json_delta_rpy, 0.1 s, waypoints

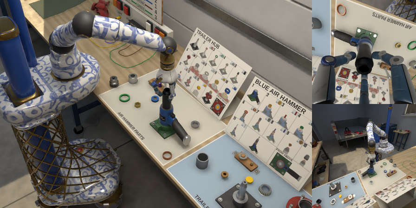R 343 -415 210, 2 -2 -100, 22 97 -1, 43, tips 0 -30 145, 26 15 146, -24 15 145. Base. Camera -379 -1334 1231, 43 60 -68, 81 -58 0

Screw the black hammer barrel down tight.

{"arm": {"position": {"x": -0.4, "y": -0.4, "z": -0.1}, "rotation": {"roll": -0.3, "pitch": 0.4, "yaw": 24.0}, "grip": 0.32, "thumb": {"thumb_x": 0.0, "thumb_y": 0.0, "thumb_z": 1.0}, "index": {"index_x": -1.0, "index_y": 0.0, "index_z": 1.0}, "middle": {"middle_x": 0.0, "middle_y": -1.0, "middle_z": 1.0}}, "base": {"forward": 0.3, "left": 0.1, "turn_left": 0.0}}
